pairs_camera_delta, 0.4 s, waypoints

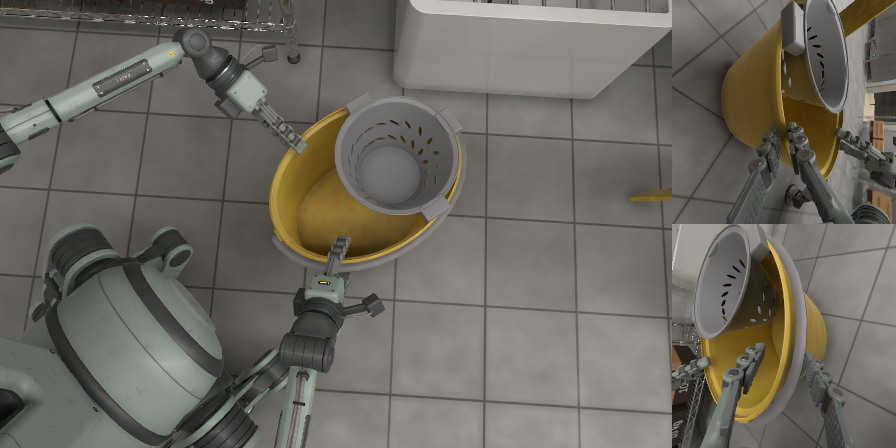R 12 64 958, 21 -46 86, 2 88 47, 56. L -77 -148 994, 62 57 54, 49 26 -83, 11. Camera 1209, 0 -20 -98

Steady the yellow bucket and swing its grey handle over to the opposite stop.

R: position x=-4 y=-8 z=-19 rotation rx=-9.0 ry=+8.7 rz=-0.4 | L: position x=+0 y=+0 z=+0 rotation rx=-0.4 ry=+0.1 rz=-0.6 grip=-3
